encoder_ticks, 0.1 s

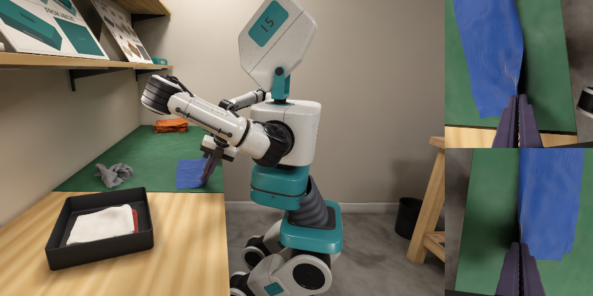R joints 113 56 -111 127 -94 63 -43, 435 -163 33, 31 22 -93, 84 39 37, 2. L joints 117 24 -105 143 -99 79 53, 320 83 36, 40 0 -92, -84 -39 -37, 3. Torso joints 223. Base. Camera -69 876 443, 35 -88 -31, -92 -38 2
3334,2683,786,3495,978,2765,1556,2,3384,2320,857,3677,927,2950,2650,3,223,0,0,2048

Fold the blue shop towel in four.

3328,2692,781,3509,964,2762,1564,0,3385,2300,848,3683,919,2944,2675,6,223,0,0,2048
